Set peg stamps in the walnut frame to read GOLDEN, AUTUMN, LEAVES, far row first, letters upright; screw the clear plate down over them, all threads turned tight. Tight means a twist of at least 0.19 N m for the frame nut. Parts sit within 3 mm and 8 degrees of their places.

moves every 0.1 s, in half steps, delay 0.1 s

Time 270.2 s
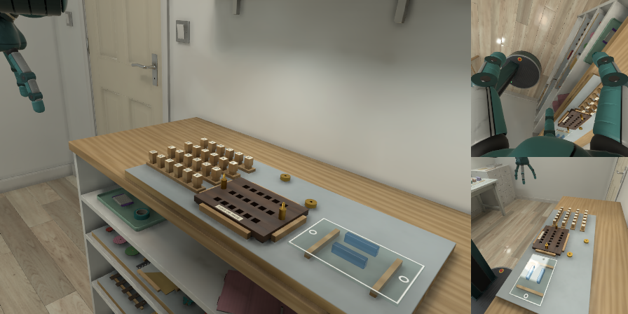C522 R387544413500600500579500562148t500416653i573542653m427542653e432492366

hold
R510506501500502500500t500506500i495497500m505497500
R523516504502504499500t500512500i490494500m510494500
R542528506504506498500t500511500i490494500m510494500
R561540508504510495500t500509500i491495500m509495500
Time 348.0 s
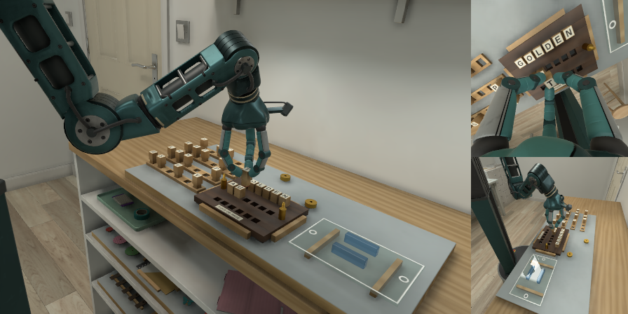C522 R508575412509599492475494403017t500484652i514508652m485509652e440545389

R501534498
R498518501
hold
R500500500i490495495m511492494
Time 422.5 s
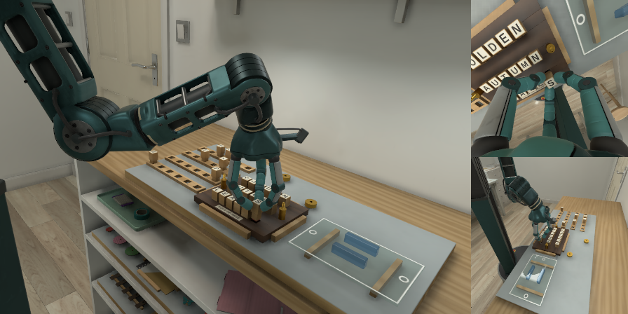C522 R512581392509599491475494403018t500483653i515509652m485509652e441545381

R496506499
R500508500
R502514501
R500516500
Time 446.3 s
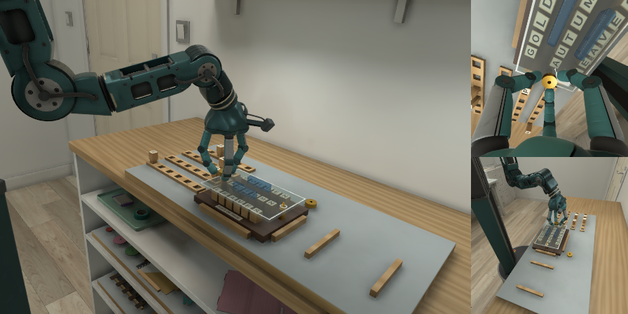C522 R495580424500600499431499428030t500477652i521512653m480512653e421532389

R502500499500388500500
R502498501502388501500
R501498502501388502500t500503500i497498500m503498500
R502500501499388502500t500505500i495497500m505497500
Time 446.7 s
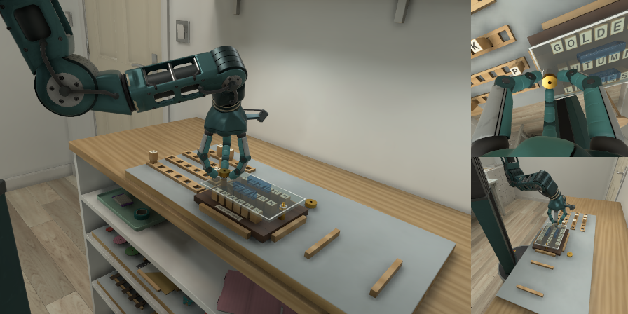C522 R495580424501600500505500400030t500477652i521512653m480512653e431530389

R500500500499396502500i495497500
R500498500499434502500t500505500i495497500m505497500
R500498500499484502500t500502499i496497498m503498498
R500500500500542500500t500505497i492495495m508495495
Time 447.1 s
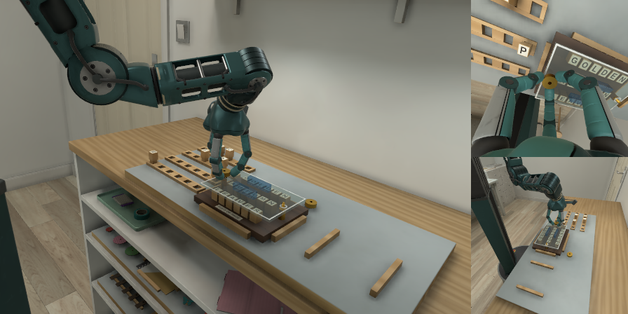C522 R495580424500600500560500420023t500481653i518510654m483510654e442525392

R500500500500588500500t500508496i488493493m512493493
R498500499500608500500
R498498499501612498500
R498498499501612498500
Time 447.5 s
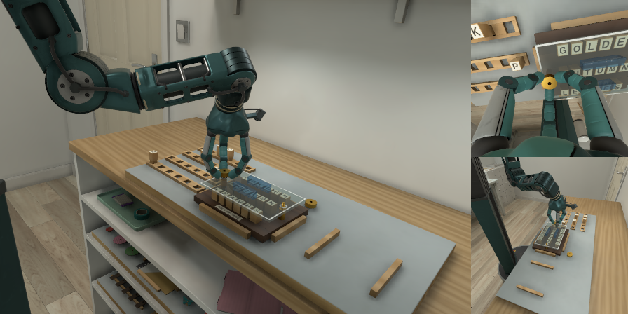C522 R496580424499600499502500400021t500481652i516509653m484510652e434528390

R498498499501612498500t500506497i492495496m508495496
R498498499501612498500t500502499i497498499m503498499
R499498502499596498500t500499500i501500500m499500500
R499498502499520498500t500499500i501501500m499501500
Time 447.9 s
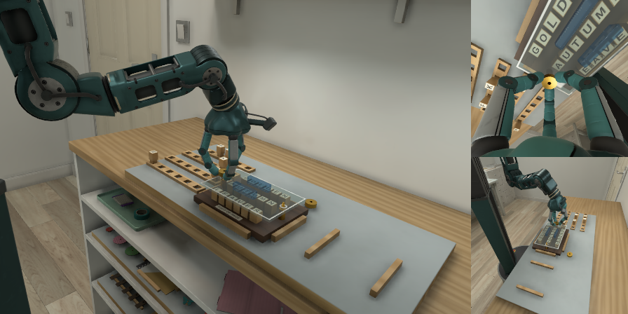C522 R495580424499600500429500429022t500480652i517510653m483510653e423532389

R500500500500440500500t500498500i501501500m498501500
R501500498500398500500t500497500i501501499m498501500
R502500501500388500500m498501500
R502500501500388500500m498501500
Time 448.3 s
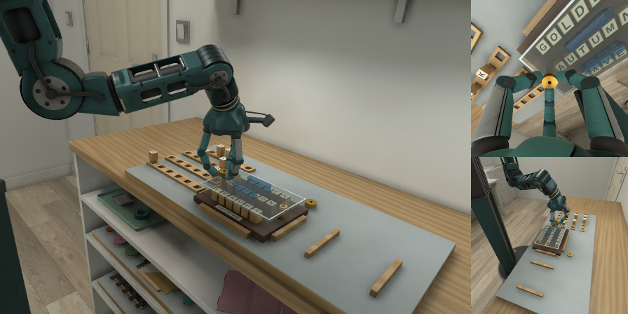C522 R495580424500600499465499406027t500477652i519511653m481511653e425531389

R502500501500388500500t500503500i497498500m503498500
R500500500500388500500t500505500i496498500m505497500
R500498500499396502500i496498500
R500498500499434502500t500505500i500500499m500500499
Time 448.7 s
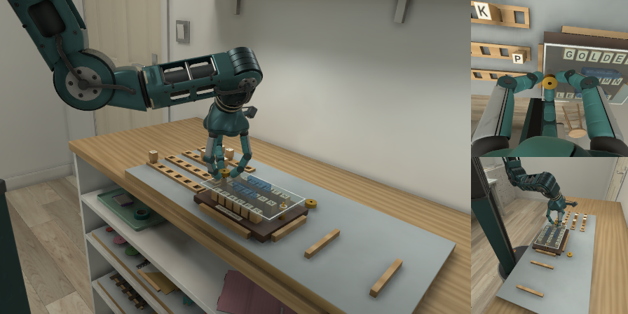C522 R495580424501600500544499410024t500480653i518511653m482510653e437527391

R502500501499484502500t500502498i495497497m505497497
R500500500499542502500t500505497i491495496m510494495
R501500498500588500500m511494495
R499498498500608500500i493496497
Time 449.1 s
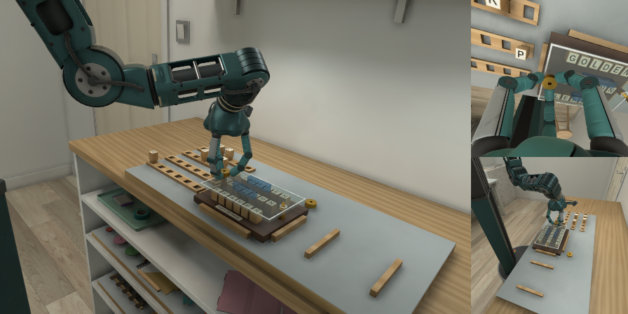C522 R496580424500600500542500409022t500481652i517510652m483510653e441526392

R498498499500612500500t500506497i492496496m511494495
R500500500501612498500t500507497i491495496m511494495
R498500499499612498500t500506498i492496497m509495496
R498498499499610498500t500501500i497499499m503498499
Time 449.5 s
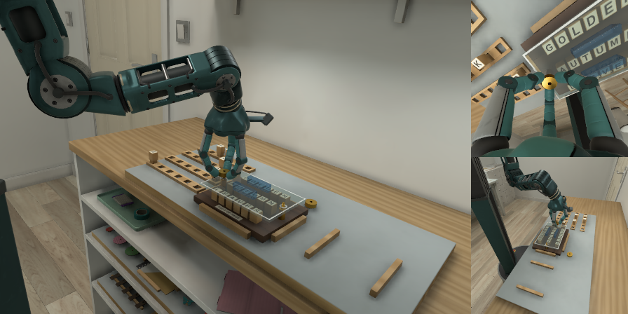C522 R496580424499600500462500408022t500481652i516510652m483510653e428531389

R499498502501602498500t500499500i501500500m499500500
R499498502501566498500t500498500i501501500m499501500
R500500500501526498500t500498500i501501500m498501500
Rt500497500i501501500
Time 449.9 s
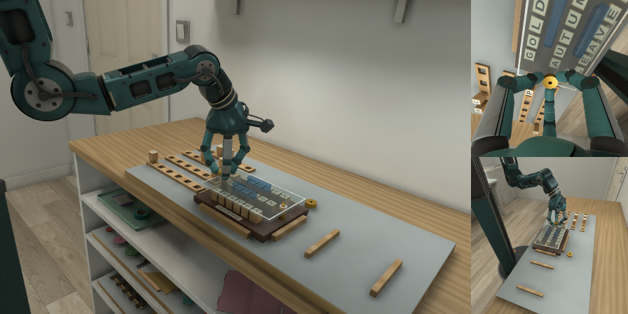C522 R496579424500600500417500445026t500479652i519511653m482511653e421532389

Rt500499500
R500500500498492499500
R498500499498454501500t500499500m499501500
R498500499498412501500i501501499
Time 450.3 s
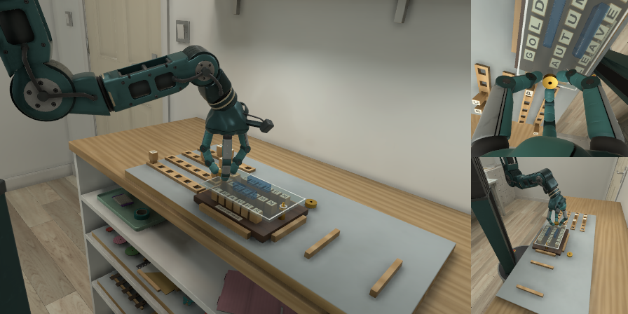C522 R495580424500600500419500441028t500478652i520511653m481511653e421532389

R500500500500392500500
R502500501502388501500i501501500
R502500501501388502500
R502500501499388502500t500502500i499499500m504498499
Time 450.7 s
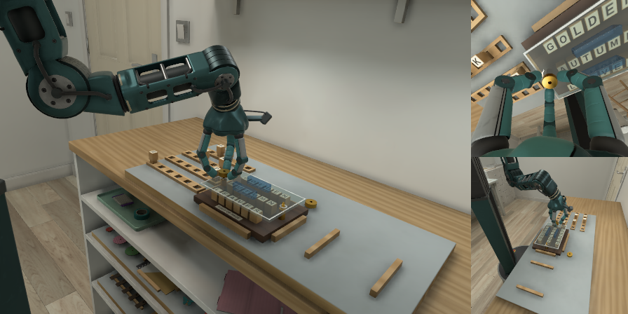C522 R495580424500600499484499401031t500476652i521512652m480512653e428531389

R502500501500388500500t500504500i496498500m506497499
R500500500501396502500t500504500
R500498500501434502500t500504500i496498500m501500500
R502498501499482502500t500504500i500500499
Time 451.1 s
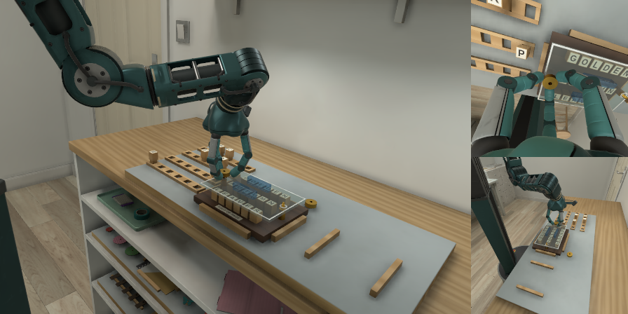C522 R495580424500600500557500418025t500480652i519511653m482510653e440526392

R500500500498542499500t500501500i498499500m503498499
R500500500498588499500t500503498i494497497m508495496
R499500498500608500500t500507496i490494495m513493494
R501500498501610498500t500508496i488493494m513492493
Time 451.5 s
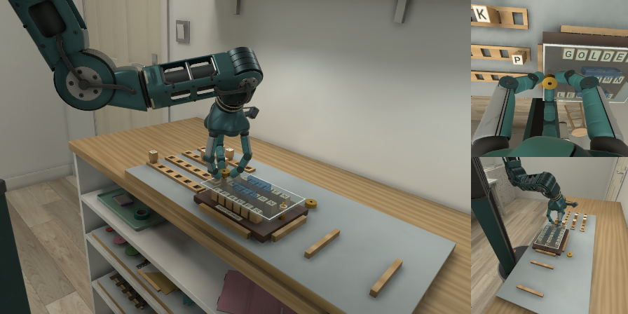C522 R495580424500600499522499403023t500481652i517510652m483510653e437527391

R500500500501610498500i489494495m512493494
R500498500501612498500t500506497i492496496m509495496
R498498499501612498500t500502499i498499499m503498499
R499498502501596498500t500499500i501500500m499500500
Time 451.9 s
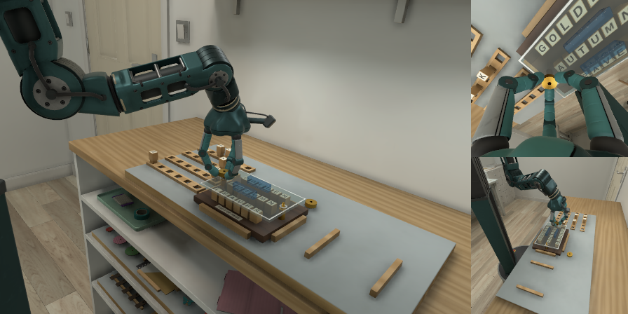C522 R496580424500600500444499417022t500481652i516509652m483510652e425531389

R499498502501520498500t500499500i501501500m499501500
R498500499500440500500t500498500i502501500m498501500
R500502500499398502500t500497500
R502500501499388502500i501501500
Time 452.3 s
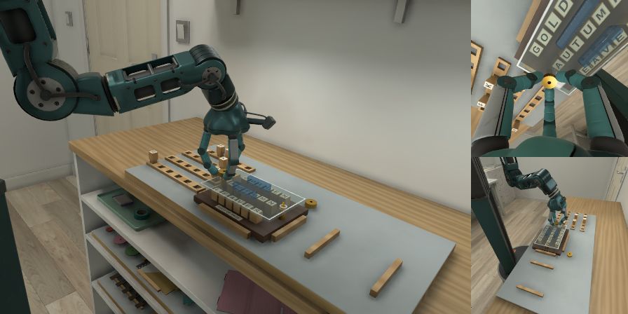C522 R495580424500600499446499416026t500478652i519511652m482511653e423532389

R502500501500388500500
R500500500502388501500t500502500i498499500m503498499
R500500500501388502500t500504500i496498500m505497499
R500498500499396502500
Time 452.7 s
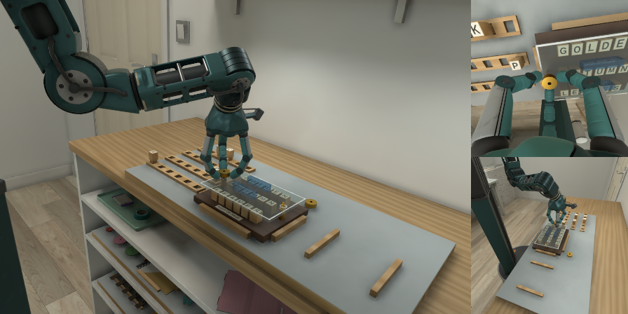C522 R495580424501600500525500403026t500478652i519511652m482510653e434529390

R499498502499434502500t500504500i501500500m499500500
R499500502499482502500t500502499i497498498m504498498
R500500500500542500500t500505497i492496496m509495495
R501500498500588500500t500507496i489494494m514492493
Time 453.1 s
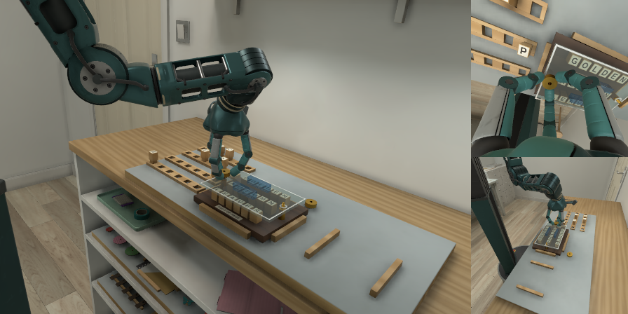C522 R496580424500600500556500417024t500481652i517510652m482511653e442525392

R500498500500608500500i490495496
R500498500500610500500
R500498500501610498500m512494495
R498498499501610498500t500505498i493496497m509495496
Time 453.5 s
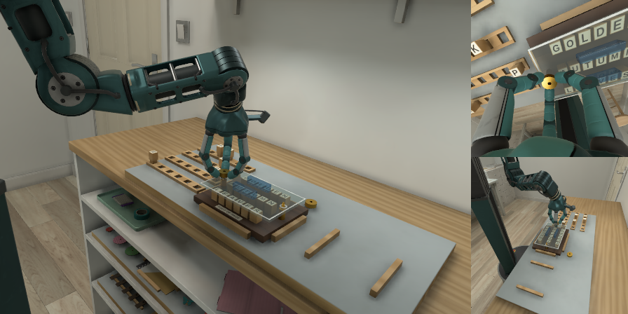C522 R496580424499600500482499402022t500481651i516509652m483510652e431530389

R498498499501612498500t500502500i498499499m503498499
R499498502501604498500t500499500i501500500m499500500
R499498502501566498500t500499500i501501500
Rt500498499i501501499m499501499
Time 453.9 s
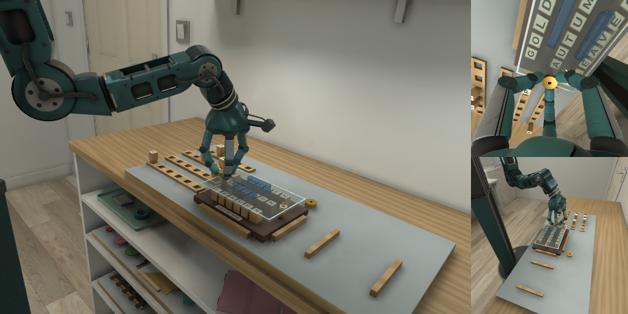C522 R496580424500600500419500441025t500480652i518510652m482511653e421532389

Ri501500499
hold
R500502500498492499500
R498502499498456501500
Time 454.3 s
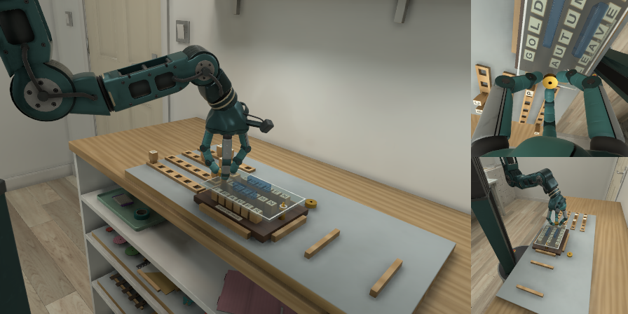C522 R496580424500600500417500444027t500478651i519511652m481511652e421532389

R499502498499414502500
R500500500502392501500m499501500
R502500501502388501500t500499501i501500501
R502500501500388500500
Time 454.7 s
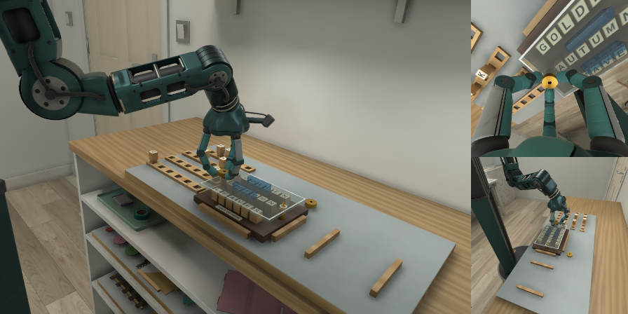C522 R495580424500600500465500406028t500478651i519511651m481511652e425531389

R502498501500388500500t500500501i499500501m501499501
R500498500499388502500t500504501i496498501m503498501
R500500500499396502500i496498500
R500500500499436502500t500505500i495497500m505497500
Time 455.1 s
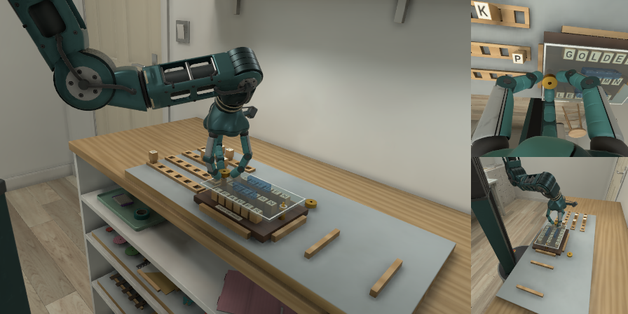C522 R495580424501600500544499410026t500479653i518511653m482511653e437527391

R500500500499484502500t500502499i497498499m503498499
R500500500500542500500t500505497i493496496m507496496
R500500500500586500500t500508496i490494494m511493494
R498500499500608500500t500509496i489494494m513492493
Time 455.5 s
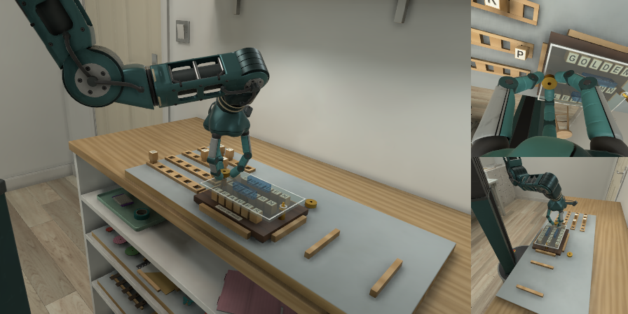C522 R496580424500600500542500409023t500480652i517510653m482510653e440526392

R498498499500612500500m512493494
R498498499501612498500
R498498499501612498500t500507497i492495496m508495496
R498498499501612498500t500502499i497498499m503498499
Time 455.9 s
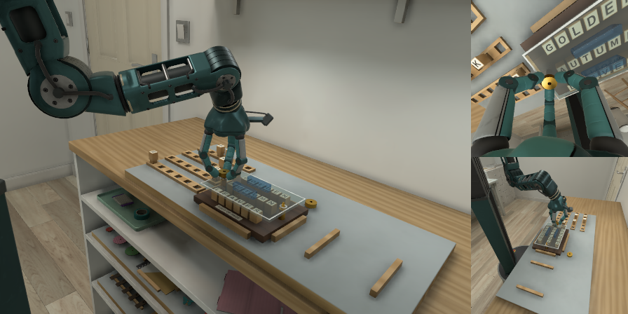C522 R496580424499600499462499407022t500481652i516509652m483510652e428531389

R499498502501596498500t500499500i501500500m499500500
R499498502499520498500t500499500i501501500m499501500
R498498499499440498500t500498500i501501500m498501500
R501500498500398500500t500497500i501501499m498501500
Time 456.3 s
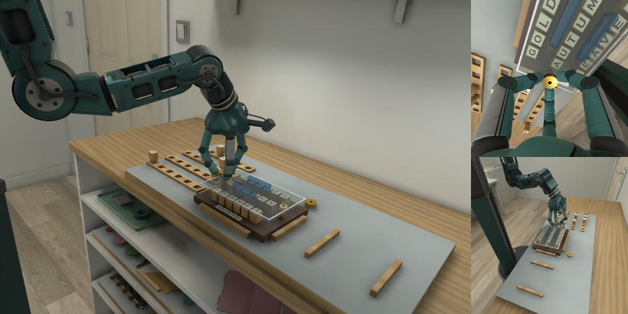C522 R495580424500600500431499428025t500479652i519511653m482510653e422532389

R502500501500388500500m498501500
R502500501500388500500
R502500501500388500500t500503500i497499500m503498500
R502500501499388502500t500505500i496498500m505497500
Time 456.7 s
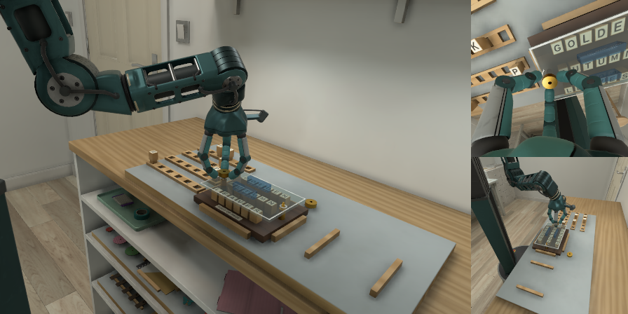C522 R495580424501600499505499400029t500477653i520511652m480511653e431530389

R500498500499396502500t500505500
R500498500501434502500t500505500i500500501m501499499
R500500500499484502500t500502499i497498499m504497498
R500500500498542499500t500505497i492496496m509495495
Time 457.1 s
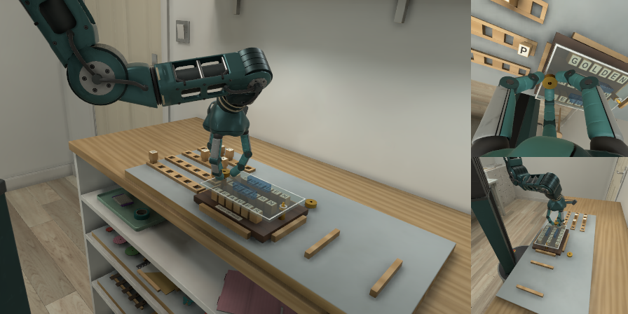C522 R495580424500600500560500420024t500481653i518511653m482510653e442525392

R501500498498586499500t500508496i488493494m513492494
R501500498500608500500m514492493
R500498500501612498500m513493494
R500498500501612498500t500508496
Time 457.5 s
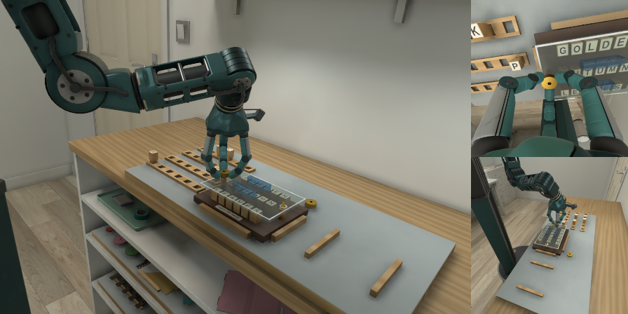C522 R496580424499600499502499400021t500481652i516509652m483510653e434528390

R498500499501612498500t500506497i492496496m509495496
R498500499501612498500t500502499i497498499m503498499
R500498500501604498500t500499500i501500500m499500500
R499498502501566498500t500499500i501501500m499501500
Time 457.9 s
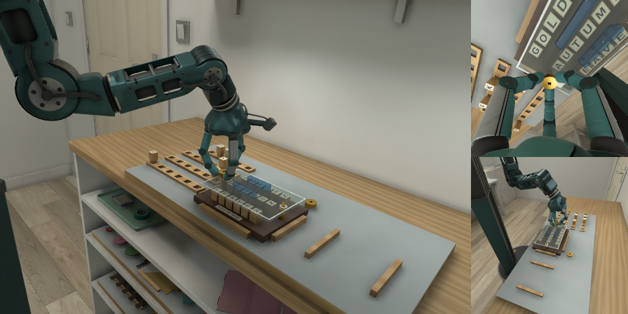C522 R495580424499600500429499430022t500481652i517510652m483510653e423532389

R499498502499524498500t500498500i502501500m498501500
Rt500497500
Ri502501499m498501499
R500502500500492500500m498501500
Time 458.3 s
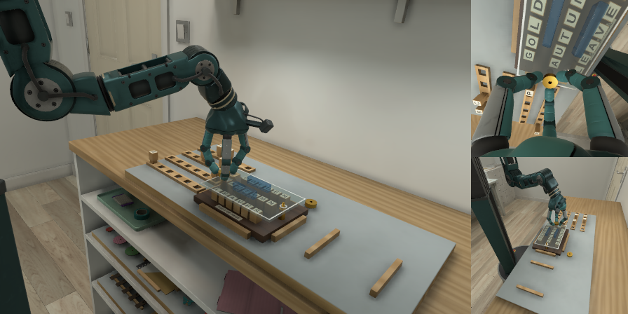C522 R496580424500600500416500445027t500478652i519511653m481511653e421532389

R498502499500454500500m498501500
R499502498498414499500
R501500498500394500500t500499500i500500501
R502500501499388502500
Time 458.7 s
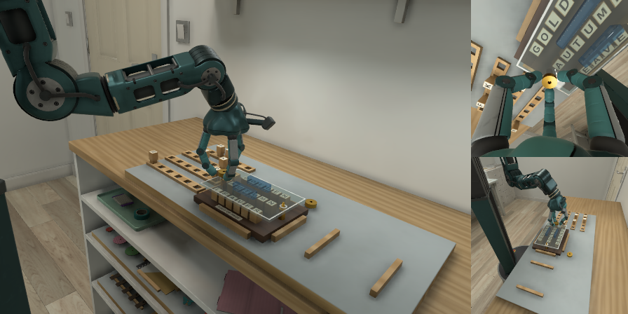C522 R495580424500600499446499416030t500477652i521512652m479512653e422532388

R504498501499388502500
R502498501502388501500t500503500i498499500m503498500
R502500501501388502500t500505500i495497500m505497500
R500500500499396502500
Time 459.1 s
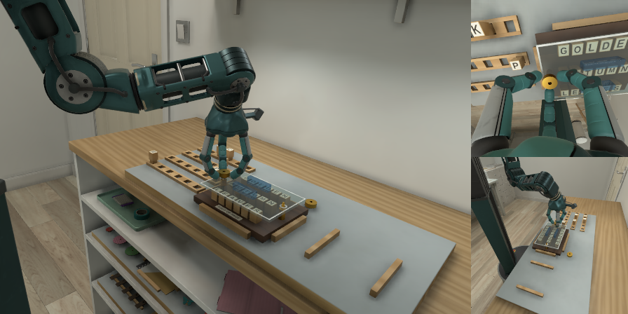C522 R495580424501600500525500403029t500478652i520511653m480511653e434529390

R500498500499434502500t500505500i495497500
R500500500499482502500t500501500i498499499m503498499
R500500500500542500500t500504498i494496496m507496496
R501500498500588500500t500506497i491495495m510494495
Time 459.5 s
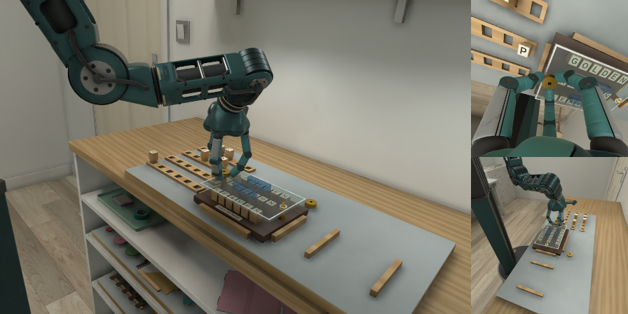C522 R496580424500600500556500417023t500480653i517510653m482510654e442525392

R498500499500608500500i492496496
R498498499500612500500t500507497i492495496m510494495
R498498499499612498500t500508497i490494496m511494495
R498500499499612498500t500506497i492496496m508495496
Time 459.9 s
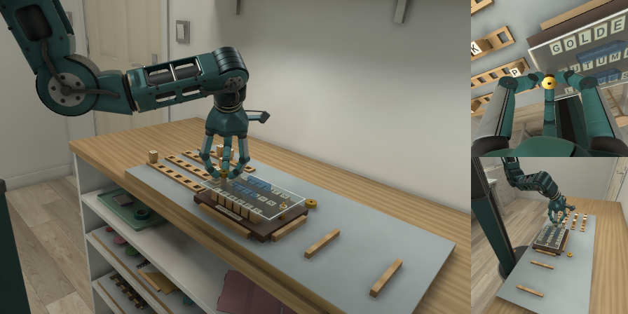C522 R496580424499600500482499402022t500481652i516509652m483510653e431530389

R498498499501612498500t500502499i497498499m503498499
R499498502501596498500t500499500i501500500m499500500
R499498502501520498500t500499500i501501500m499501500
R498500499499438498500t500498500i502501500m498501500
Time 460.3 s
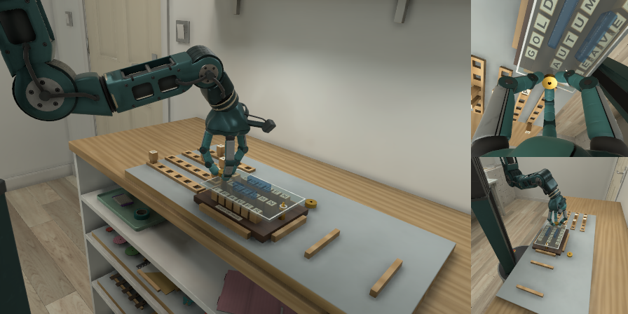C522 R496580424499600500423500436024t500480652i518510653m482510653e422532389

R501500498498398499500t500497500i501501499m498501500
R502500501500388500500t500497500m497502500
R502500501502388501500i501501500
R502500501500388500500t500503500i498499500m504498499
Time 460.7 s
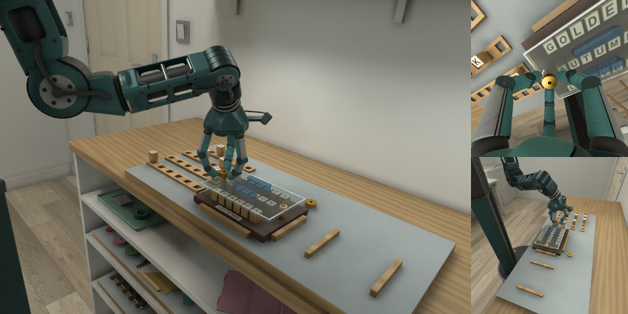C522 R495580424500600500485500401029t500476653i519511652m480512653e428531389

R502500501499388502500t500505500i496498500
R500500500499396502500t500505500m505497500
R500498500499434502500t500505500i496498500m500500499
R500498500499484502500t500502499i497498499m503498499
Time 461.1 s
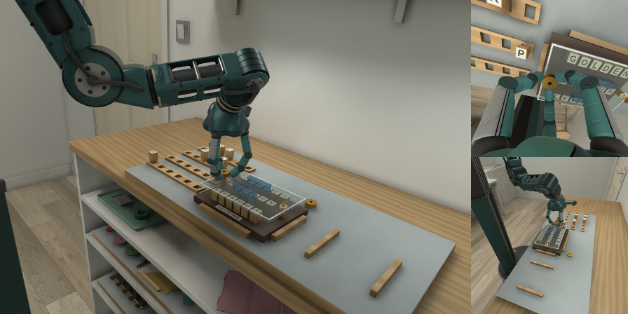C522 R495580424501600500557500418024t500480653i518510653m482511653e441526392

R500500500500542500500t500505497i493496496m508495496
R501500498498588499500t500506496i492496495m511494495
R499500498500608500500t500506497i493496496
R498500499500612500500t500507497i492496496m511494495
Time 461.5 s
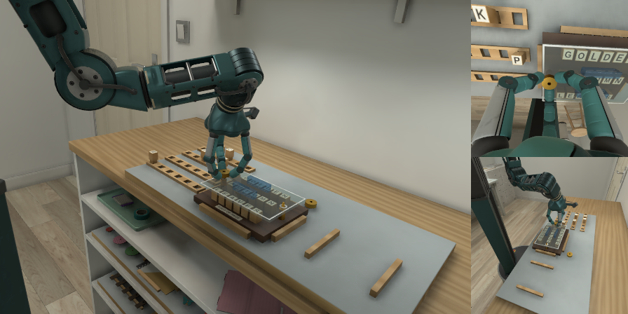C522 R496580424500600499523499403022t500481652i516509652m482510653e438527391

R498498499501612498500i491495496m511493495
R498498499501612498500t500506498i493496497m509495496
R498498499501612498500t500502499i498499499m503498499
R498498501501606498500t500499500i501500500m499500500
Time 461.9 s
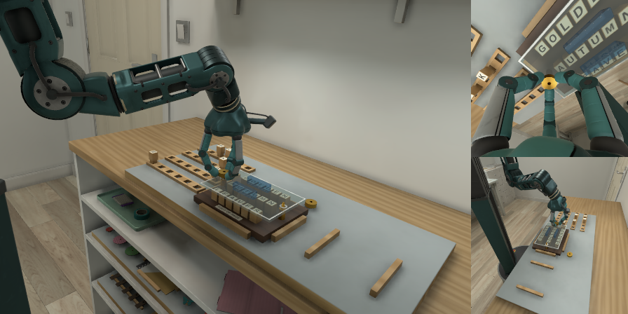C522 R496580424499600500445499417022t500481652i516510652m482510652e425531389

R499498502499566498500t500499500i501501500m499501500
R499500502499524498500t500498500i501501500m497501500
Rt500498500i501501500
R500500500m498501500
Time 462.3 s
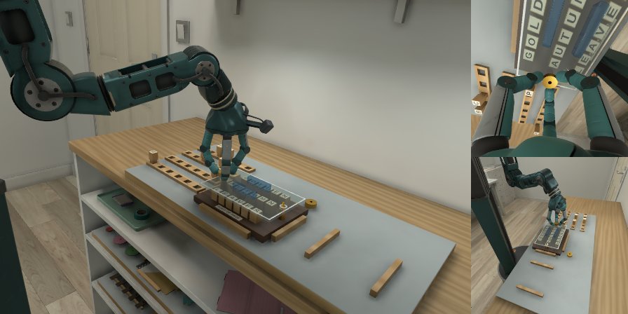C522 R495580424500600500417500445027t500479652i519511652m481511652e421532389

Ri501500499
hold
R500500500500476500500i501500500
R500500500500434500500t500499500
R501500498500402500500
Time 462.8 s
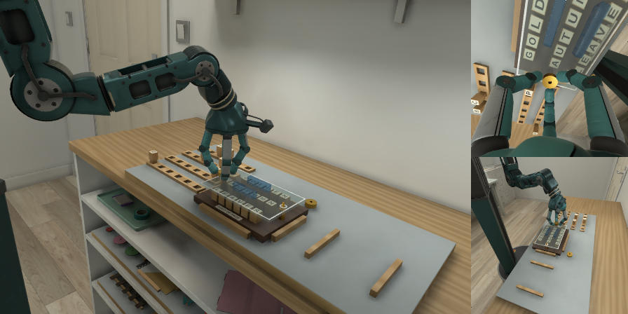C522 R495580424500600500420500439029t500478652i519511652m480512653e421532389

R501500498500390500500i501500500
R502500499500388500500
R502500501499388502500
R502500501499388502500t500505500i496498500m504497500
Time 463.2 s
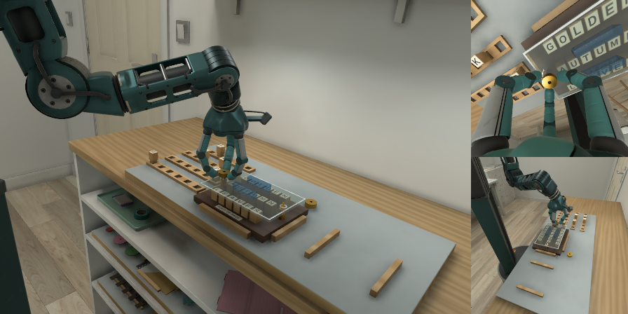C522 R495580424501600499484499401030t500477652i520512652m479512653e429530389

R502498501499388502500
R500498500501414502500t500505500m505497500
R500498500501456502500t500500499i499499500m501500500
R500500500500512500500t500503498i497498498m505497497
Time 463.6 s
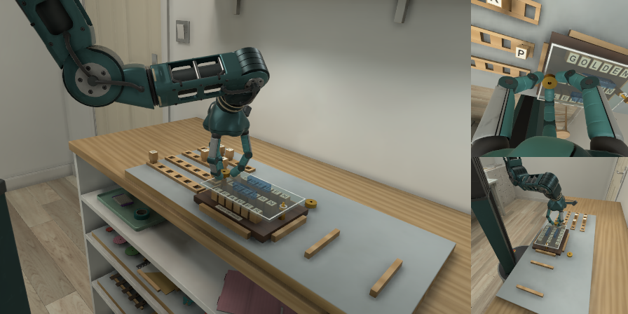C522 R495580424500600500556500417024t500480653i518510652m482510653e441525392

R500500500498568499500t500507497i492496496m509495495
R500500500498602499500t500508497i491495495m511494494
R500500500500610500500
R498500499501612498500t500508497i491495496m511493495
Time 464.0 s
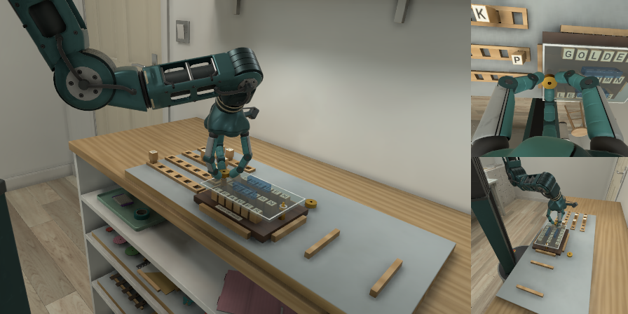C522 R496580424500600499522499403022t500481652i517510651m483510652e436528390

R498500499501612498500
R498498499501612498500t500504498i495497498m506497497
R498500499501610498500t500499500i499500500m499500500
R500500500i501500500
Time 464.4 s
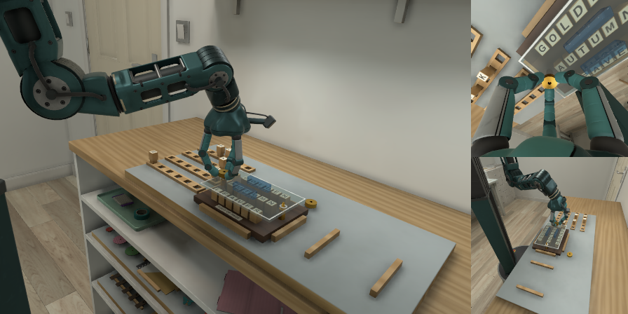C522 R496580424499600500444499417022t500481652i517510652m483510652e424532389

R499500502499476498500t500499500i501501500m498501500
R498500499498412499500t500498500i502501500m498501500
R500500500500390500500i501501499
R502500501500388500500
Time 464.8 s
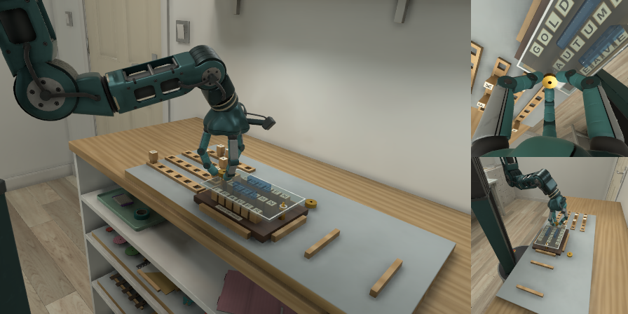C522 R495580424500600499446499416026t500479652i519511652m481511652e424532389

R502500501500388500500
R502500499499388502500t500504500i498499501m504497500
R502498501499388502500
R500498500499412502500t500504500m505497500
